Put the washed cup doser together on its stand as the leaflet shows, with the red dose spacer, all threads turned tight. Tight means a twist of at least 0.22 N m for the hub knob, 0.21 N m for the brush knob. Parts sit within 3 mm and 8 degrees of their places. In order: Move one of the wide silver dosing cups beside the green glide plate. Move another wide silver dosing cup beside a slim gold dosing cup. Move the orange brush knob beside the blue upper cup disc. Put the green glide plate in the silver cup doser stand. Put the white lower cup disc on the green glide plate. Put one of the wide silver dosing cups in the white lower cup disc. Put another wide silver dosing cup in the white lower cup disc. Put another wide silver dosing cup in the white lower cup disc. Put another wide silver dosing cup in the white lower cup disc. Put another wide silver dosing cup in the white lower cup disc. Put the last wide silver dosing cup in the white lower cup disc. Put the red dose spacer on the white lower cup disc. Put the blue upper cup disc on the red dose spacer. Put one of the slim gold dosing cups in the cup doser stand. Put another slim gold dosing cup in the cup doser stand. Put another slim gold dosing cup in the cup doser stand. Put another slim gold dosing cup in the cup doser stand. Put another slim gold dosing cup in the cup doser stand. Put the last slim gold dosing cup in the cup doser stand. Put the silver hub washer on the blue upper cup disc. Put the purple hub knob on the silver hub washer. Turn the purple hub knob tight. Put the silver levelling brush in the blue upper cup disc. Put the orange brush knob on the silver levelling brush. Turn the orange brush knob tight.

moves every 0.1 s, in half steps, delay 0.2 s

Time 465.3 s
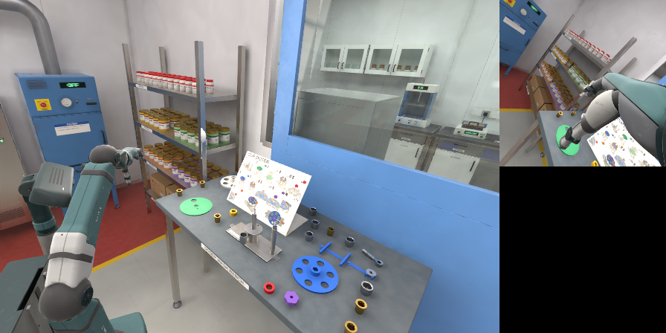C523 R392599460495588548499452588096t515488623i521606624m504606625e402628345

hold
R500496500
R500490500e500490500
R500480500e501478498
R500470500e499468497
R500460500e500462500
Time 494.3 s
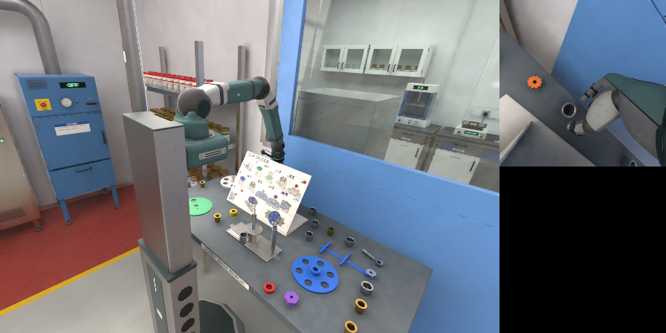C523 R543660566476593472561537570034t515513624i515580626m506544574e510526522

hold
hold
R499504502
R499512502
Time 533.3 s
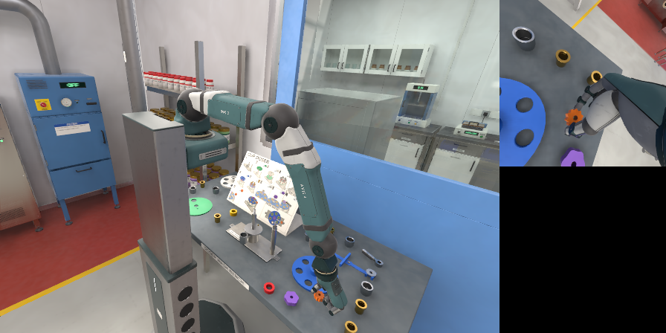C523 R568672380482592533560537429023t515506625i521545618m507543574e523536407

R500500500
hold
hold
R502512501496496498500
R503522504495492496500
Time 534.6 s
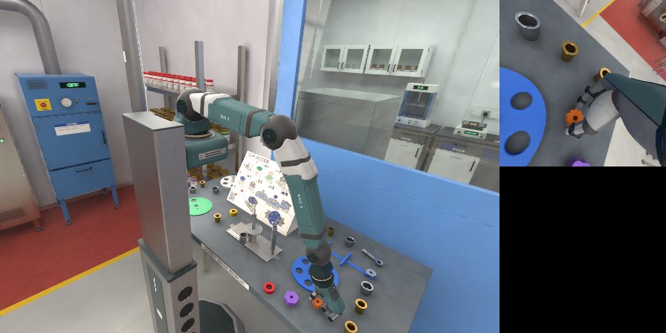C523 R568678381483594528565533431023t515505625i521545618m507543574e523542408

Rt499495500i499498500
Rt499502501
Rt498502501i499497500
R500500500t498502501
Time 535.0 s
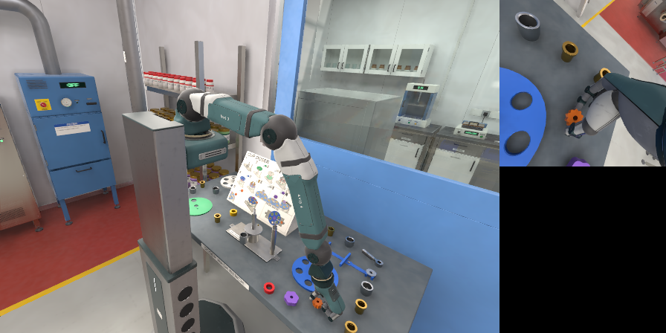C523 R568679381482594528565533432026t514502625i521544618m507543574e523542408

Rt498502501i500497499
Rt498501500i500498498
Rt498498499i500500499
hold
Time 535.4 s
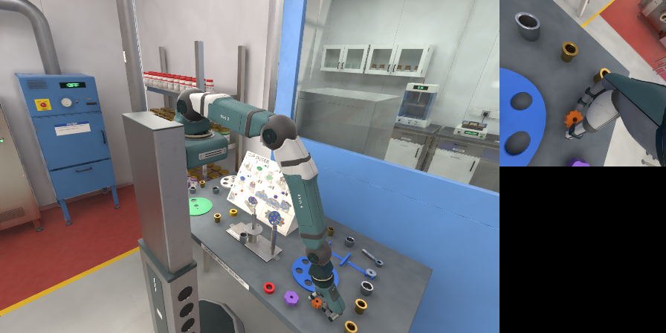C523 R569678381482594528565533432027t512501626i521543619m507543574e523542408

Rt498494499i500501500
Rt499496499
Rt499496499
Rt499494498
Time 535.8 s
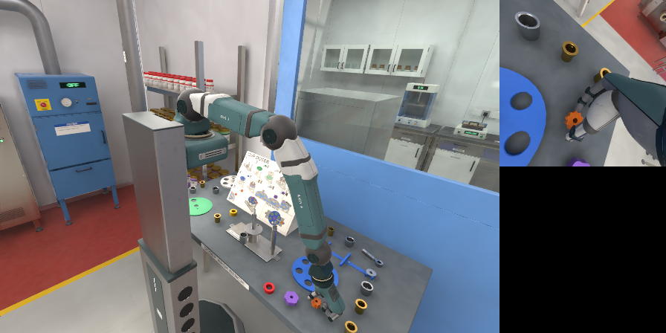C523 R568679381482594528565533432030t510498625i521543618m507543574e523542408

Rt499496499
R503498499
R504496495t500499500
R504492497t500498499
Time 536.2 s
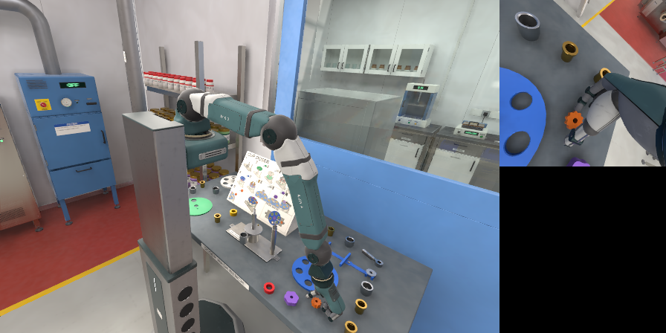C523 R568679381482594528565533432037t509491623i521543618m507543574e523542408

R501484498
R500466500
R500446504t500500501
R499422521498496499500t500501501
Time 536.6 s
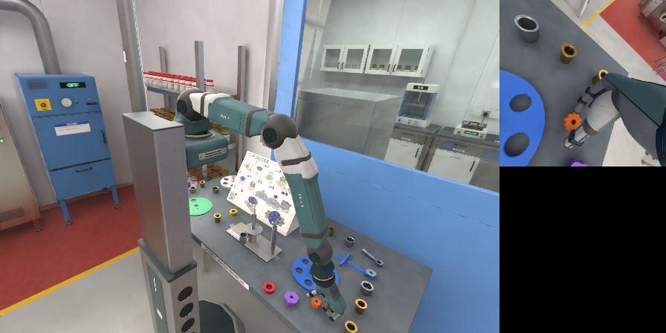C523 R569677380482594528565533432038t509490623i521543618m507543574e523541408

R496406545497490496500t499500500
R495408575494482495500t500499500
R495418599493476492500
R496422611491474491500
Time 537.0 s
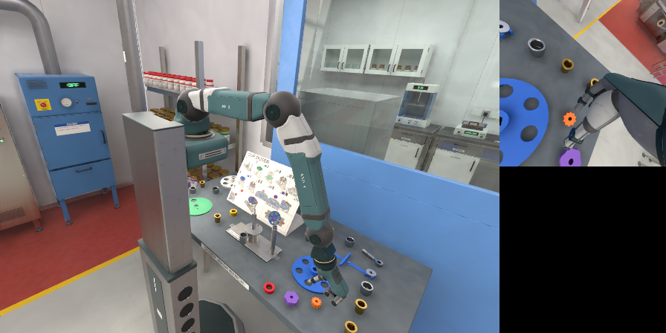C523 R569659386484595525569529434038t508490623i521543618m507543574e524518412

R495424613493472492500
R494424615493470492500
R493424616494470490500
R493424616494470490500
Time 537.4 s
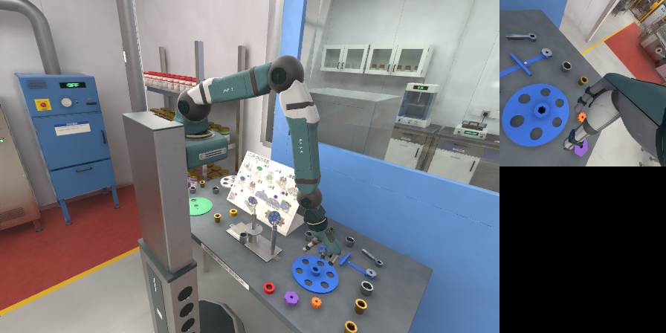C523 R567643408486598516583520447039t508489623i521543618m507543574e525499426

R495424617494468488500
R495424617494468488500
R493426616494466488500
R493426616494466488500
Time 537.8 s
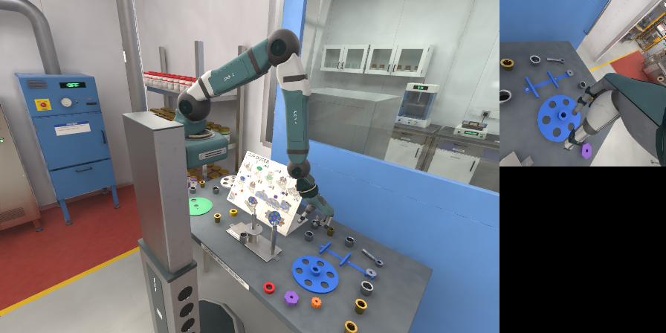C523 R566626431492599507594510466039t508489623i521543618m507543574e521484441

R493424616494466488500
R493428612496468489500
R494436601498470490500
R497450581498476490500
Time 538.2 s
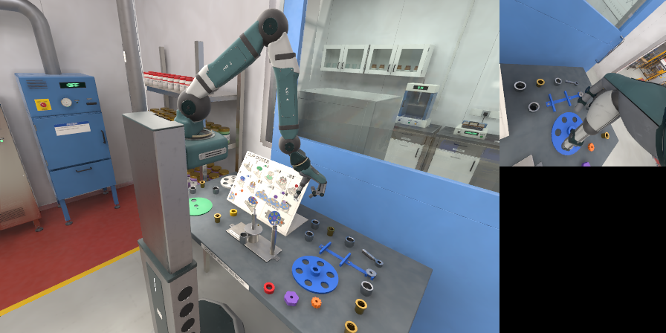C523 R565612451498600502599502487039t508489623i521543618m507543574e514474452

R497466558499484493500
R500482533501492498500
hold
hold
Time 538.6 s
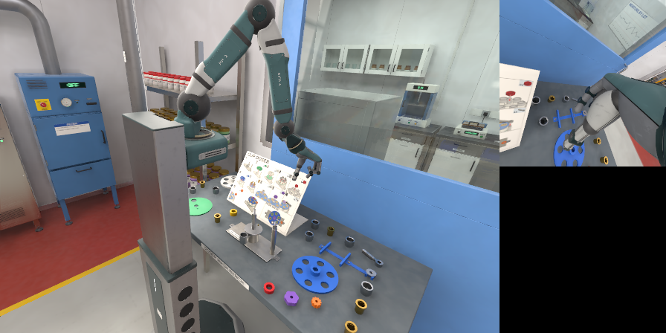C523 R564601467505600500600495505039t509489623i521543618m507543574e505466461

hold
hold
R499500502
R499500502
R499500502
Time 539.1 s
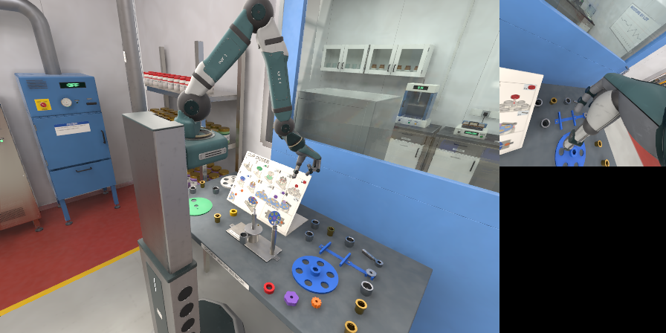C523 R564600468505600500600495505039t509489623i521543618m507543574e505466461

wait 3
Ri500508505m500500504
Rt503500500i501527510m499501520
Rt505499501i501548509m497522542
Rt506499501i500549502m497555545
Ri499535496m499554529
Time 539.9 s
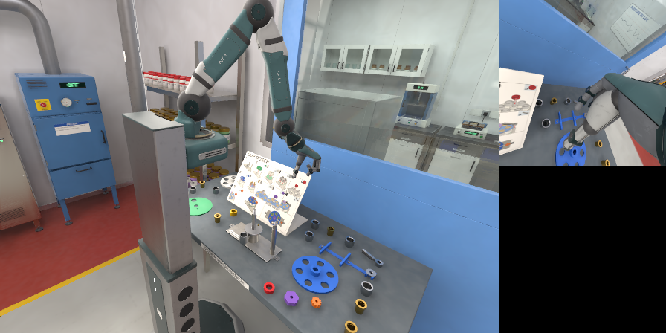C523 R564600468505600501600495505048t510489623i521561626m506543588e505466461

Rm500539509
Ri500506498m501518500
Rm500509499
hold
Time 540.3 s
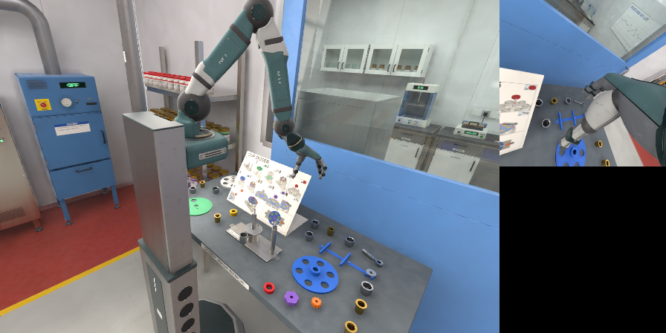C523 R564600468505600501600495505096t515488623i521605625m504600626e505466461

B496500503
B488500508
B479500514
B470499520
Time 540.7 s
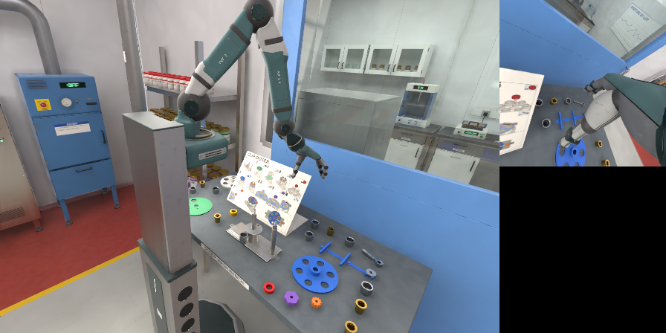C523 R564601469505600500600495506096t515488623i521606624m504606625e504466461

R496498498 B462499526
B455499530
B449498534
B442498539
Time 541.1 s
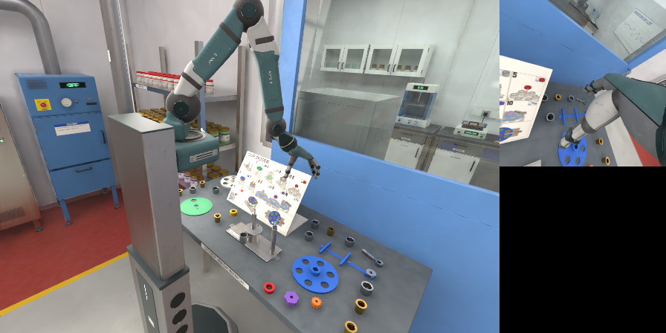C523 R554601467505600501599495511096t515488623i521606624m504606625e495466456

B437498540
B433497543
R498500499 B431497547
B429497547
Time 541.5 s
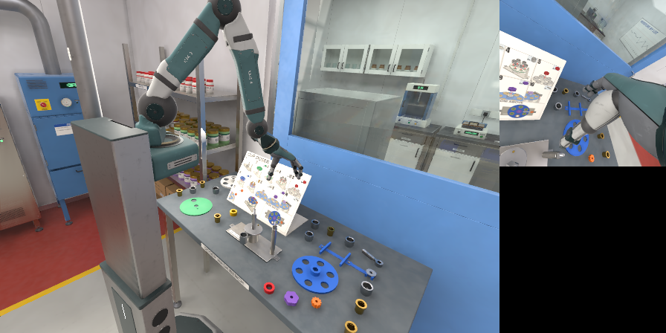C523 R533600460505600501597495524096t515488623i521606624m504606625e473466440

B428497547
B429497547
B429497546
B432497545
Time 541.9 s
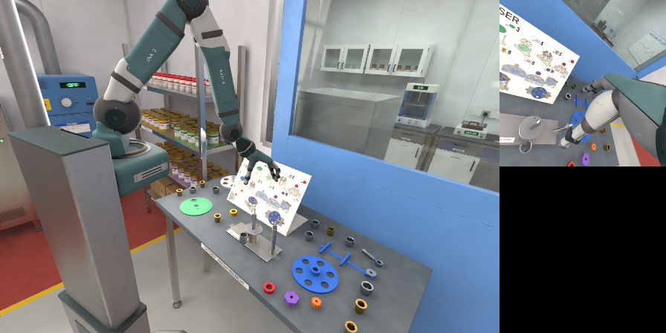C523 R513601451504600502593495535096t515488623i521606624m504606625e459466426

B436497543
B441498539
B446498534
B453498531
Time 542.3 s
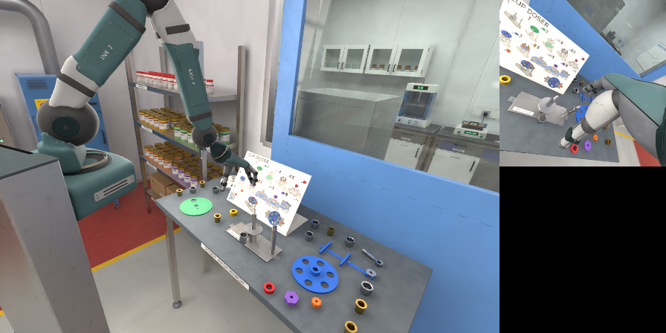C523 R493600438504600503588495548096t515488623i521606624m504606625e442466406

B461499526
B469499519
B477499515
R504502502 B485499510
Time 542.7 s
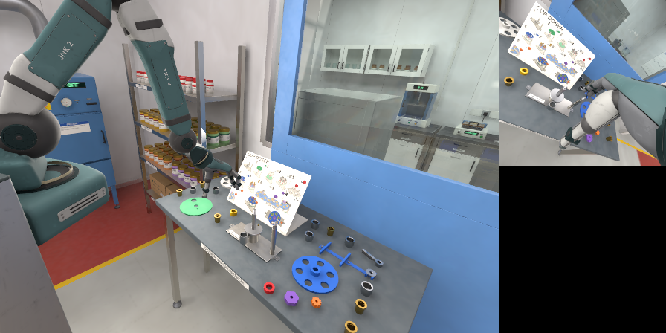C523 R479600426504600503582495556096t515488623i521606624m504606625e431466389

R502500501
hold
hold
hold
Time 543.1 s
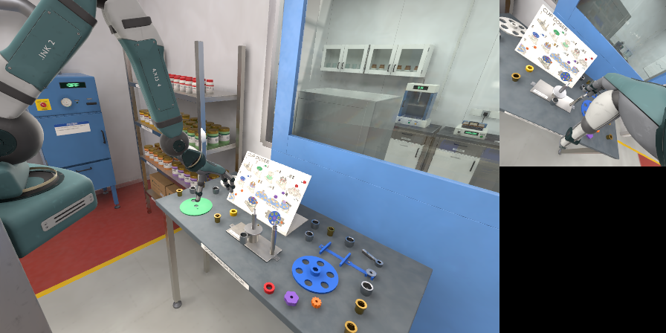C523 R476600423504600503581495558096t515488623i521606624m504606625e430466385

hold
hold
hold
hold
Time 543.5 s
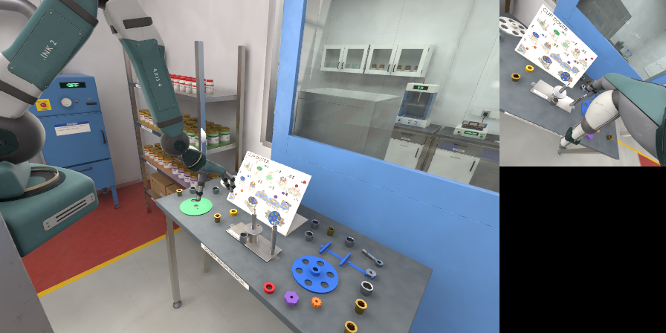C523 R476600424504600503581495558096t515488623i521606624m504606625e430466386

R500502500
R500508500e500508500
R500518500e500518500
R500526500e498526499
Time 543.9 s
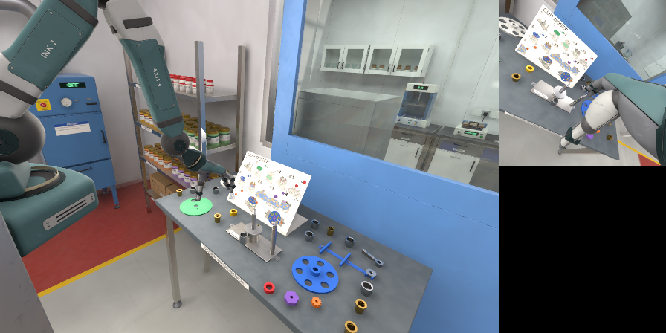C523 R476601424504600503581495558096t515488623i521606624m504606625e430467386

R500534500e498534499
R500542500e500542500
R500550500e505548504
R500552500e506550505
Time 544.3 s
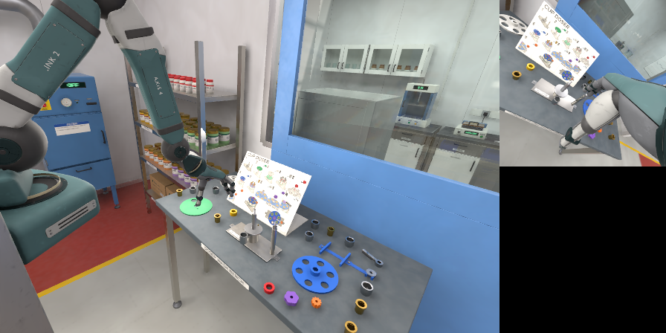C523 R476606424504600503581495558096t515488623i521606624m504606625e430472386

R500550500e505546504
R500544500e502544501
R500542500e500542500
R500542500e500542500
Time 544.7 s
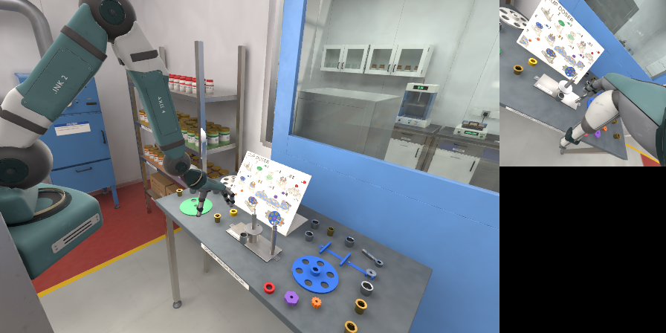C523 R476617424504600503581495558096t515488623i521606624m504606625e431482387

R500540500e498540499
R500540500e500540500
R500540500e500540500
R500540500e498540499
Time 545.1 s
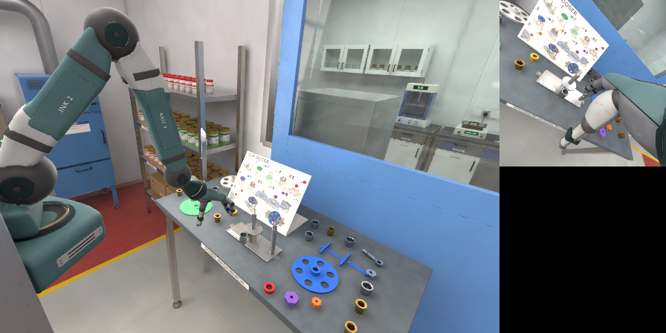C523 R476626424504600503581495558096t515488623i521606624m504606625e431491387

R500542500e498542499
R498542499e498542499
R500542500e500542500
R500540500e500540500
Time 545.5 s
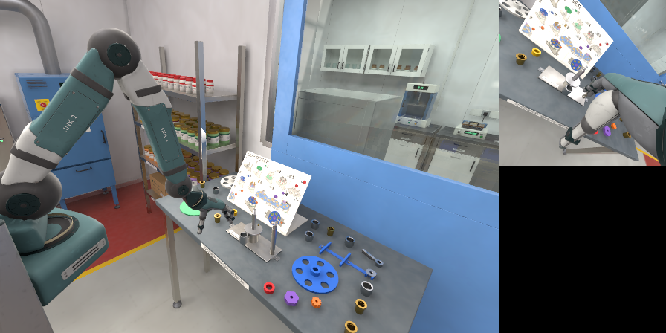C523 R476635424504600503581495558096t515488623i521606624m504606625e431500387

R500542500e500542500
R500542500e500544500
R500542500e500542500
R500540500e500540500
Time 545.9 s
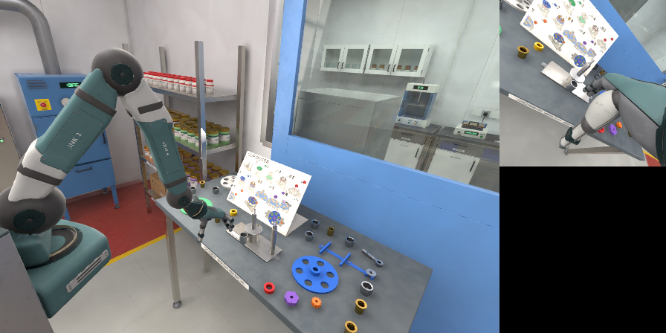C523 R476645424504600503581495558096t515488623i521606624m504606625e431511387

R500540500e500540500
R500540500e500540500
R500540500e500540500
R500540500e500540500
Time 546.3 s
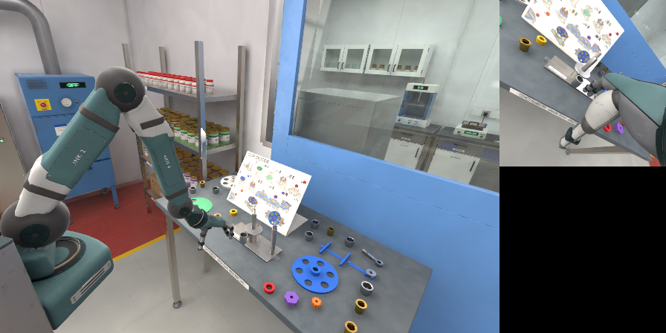C523 R476654424504600503581495558096t515488623i521606624m504606625e431520387

R500540500e498540499
R500538500e496540498
R500532500e492534494
R500522500e490526493
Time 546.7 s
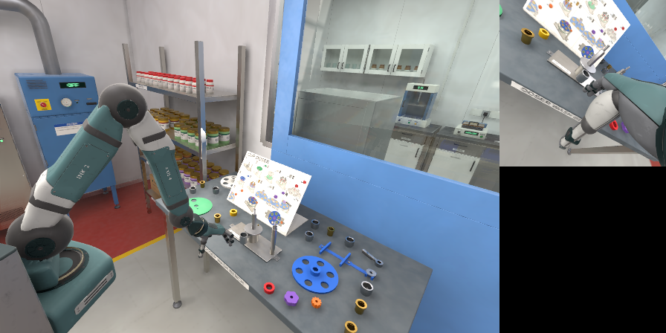C523 R476662424504600503581495558096t515488623i521606624m504606625e431528387

R500514500e495516497
hold
R500502500
hold
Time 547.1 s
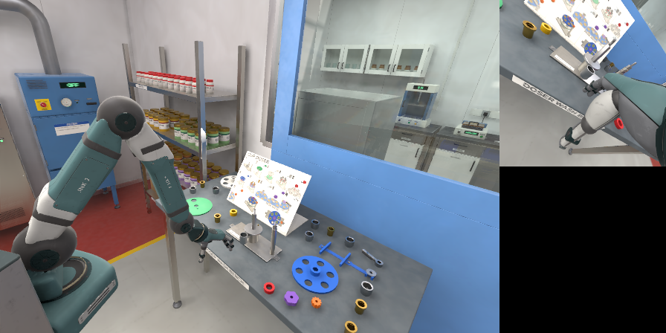C523 R476666424504600503581495558096t515488623i521606624m504606625e429532386

hold
R492500523501494498500t500510501i500492501m500494500
R481500549501488498500t500516501i500485501m500488500
R470498577502480496500t500514501i500486501m500488500
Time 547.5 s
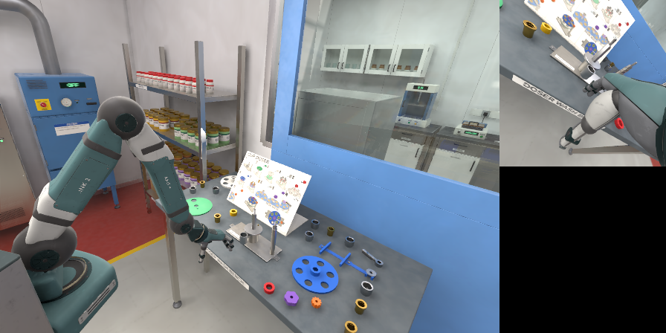C523 R475666426504600503580495560096t515490624i521603625m504605625e429532386

R462496599504476495500t500511500i500489500m500488500
R455496614504474495500t500505500i500496500m500490500
R453496622506472496500t500504500i500496500m500495500
R452496625506474496500i500500499m501500500
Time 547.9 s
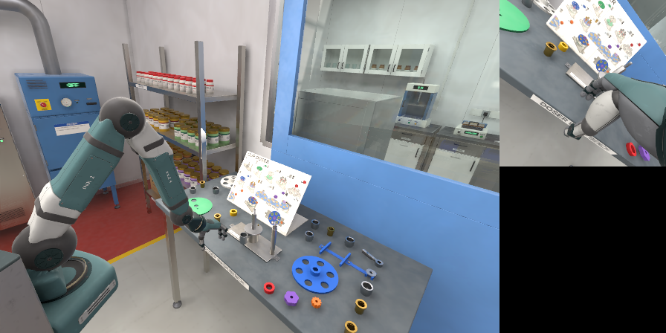C523 R469666445506600506569491572067t515506624i521587626m504589625e426534394

R449496626506474496500t500506500i500497500m500500499
R448496624506476496500t500499500i500499500m500499500
R448496624506478496500t500503500i500497500m500497500
R450496624508480497500t500498500i500501500
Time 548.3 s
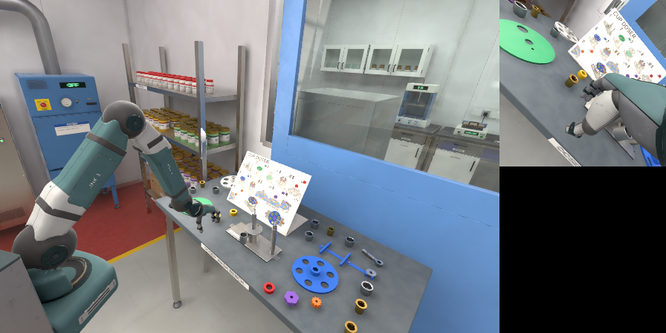C523 R459665470507599511554487583061t515510625i521585625m504588625e421538405

R450496624508480497500i500501500
R450496624507482499500
R450496624507484499500
R451494623508484497500
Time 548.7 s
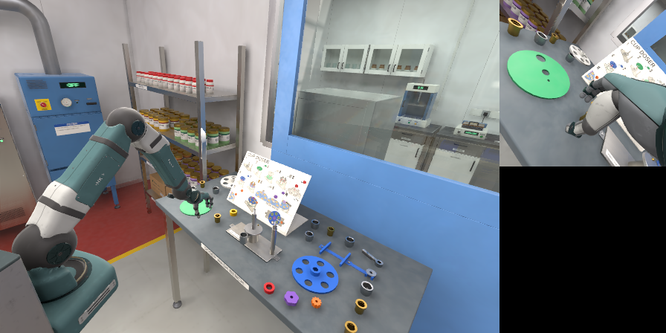C523 R451664493508599515542483589062t515509625i521585625m504586625e417543412

R451494623508484497500
R451496623508486497500
R451498621507486499500
R456512612507488499500
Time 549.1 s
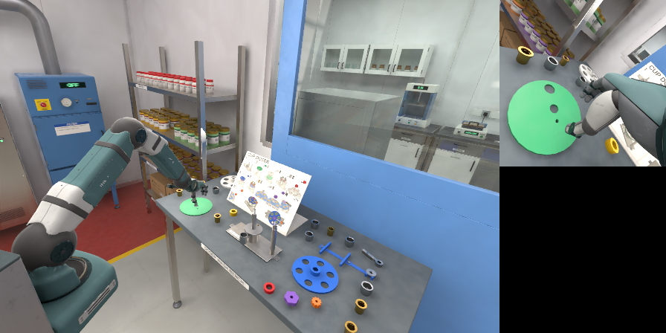C523 R440663522507598521530478593062t515508625i521586625m504586625e412555425

R462526595507490499500
R474538563
R486540533
R494526513
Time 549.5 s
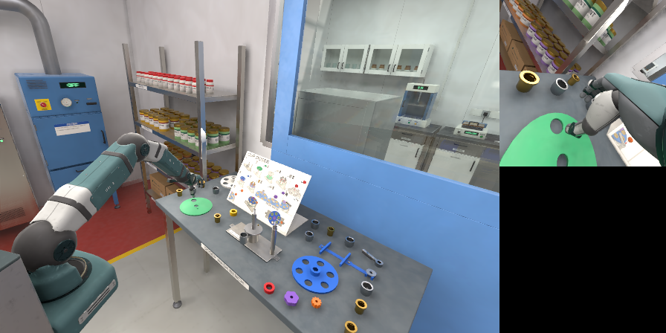C523 R432668542506597524524475594062t515508625i521586625m504586625e409570433

hold
hold
R500500500
R500496500
R500474500
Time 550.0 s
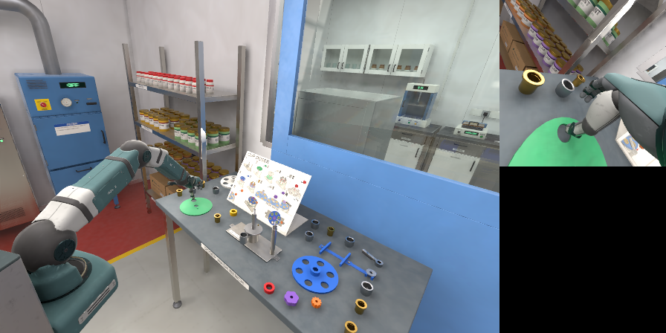C523 R431671544506597525524474594062t515508625i521586625m504586625e408574435

R500450500
R500440500
R500446500
R500470500
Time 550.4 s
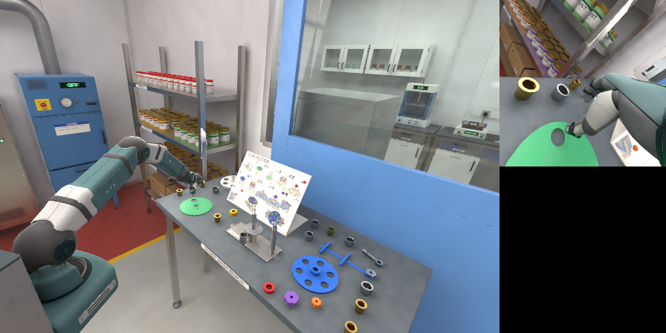C523 R431663544506597526524474594062t515508625i521586625m504586625e408568433

hold
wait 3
R503498499
hold
R501500498
